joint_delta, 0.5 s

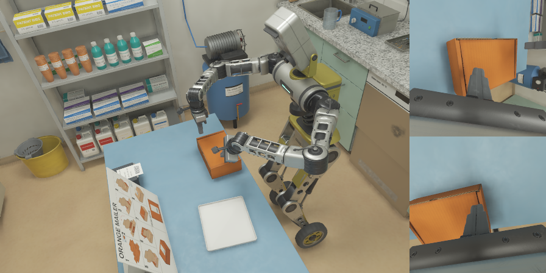R joints 85 25 -78 80 85 -95 -125, 517 -98 118, 2 7 -100, -1 -100 -7, 0. L joints 95 53 -98 107 -75 49 34, 474 110 125, 21 -57 -79, -30 -81 51, 0. Torso joints 399. Base. Camera 758 1111 1165, -16 -73 -66, -95 30 -11

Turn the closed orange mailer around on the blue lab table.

R518452490437499473486505 L608399435436597735874501 B500500500
